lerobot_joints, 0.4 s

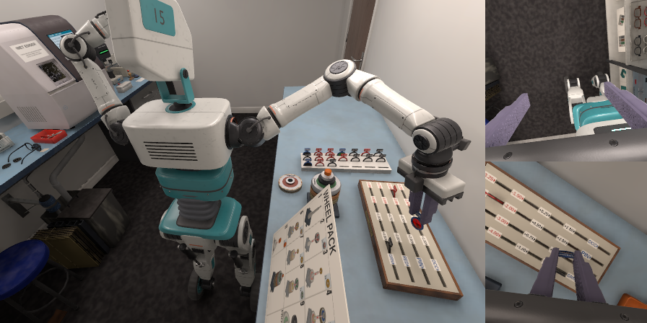R joints 141 55 54 90 75 76 92, -109 -719 160, 0 -22 -97, -92 -39 9, 25. L joints 161 28 -118 84 149 -109 50, 335 163 433, 0 0 -100, 0 -100 0, 128. Torso joints 390. Base. Camera -566 -377 700, 75 22 -62, 20 -97 -11
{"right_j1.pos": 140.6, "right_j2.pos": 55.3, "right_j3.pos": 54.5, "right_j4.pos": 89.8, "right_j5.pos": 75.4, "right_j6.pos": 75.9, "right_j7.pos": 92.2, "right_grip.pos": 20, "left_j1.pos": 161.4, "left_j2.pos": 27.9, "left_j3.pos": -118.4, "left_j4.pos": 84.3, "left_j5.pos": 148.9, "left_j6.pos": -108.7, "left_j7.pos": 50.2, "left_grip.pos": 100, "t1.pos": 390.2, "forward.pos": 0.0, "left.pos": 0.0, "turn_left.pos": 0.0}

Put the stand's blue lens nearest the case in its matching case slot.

{"right_j1.pos": 151.8, "right_j2.pos": 70.3, "right_j3.pos": 35.6, "right_j4.pos": 81.8, "right_j5.pos": 82.7, "right_j6.pos": 82.3, "right_j7.pos": 103.4, "right_grip.pos": 0, "left_j1.pos": 161.4, "left_j2.pos": 27.9, "left_j3.pos": -118.4, "left_j4.pos": 84.2, "left_j5.pos": 148.8, "left_j6.pos": -108.8, "left_j7.pos": 50.1, "left_grip.pos": 100, "t1.pos": 390.2, "forward.pos": -0.1, "left.pos": -0.1, "turn_left.pos": 0.0}
